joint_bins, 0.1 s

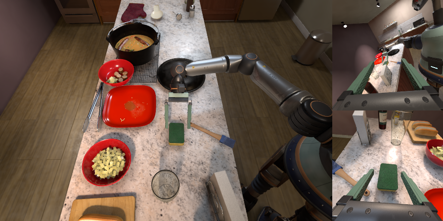R joints 96 116 -97 77 -40 81 -86, 284 -578 994, 59 53 -61, 67 -74 0, 80. L joints 66 22 -22 86 -48 90 -61, 392 47 1260, -41 -91 -7, -84 40 -36, 80. Torso joints 332. Camera 581 -348 1655, -40 -40 -83, -69 72 -2

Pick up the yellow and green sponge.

130 127 127 128 127 128 129 255 130 128 128 127 128 128 129 255 126
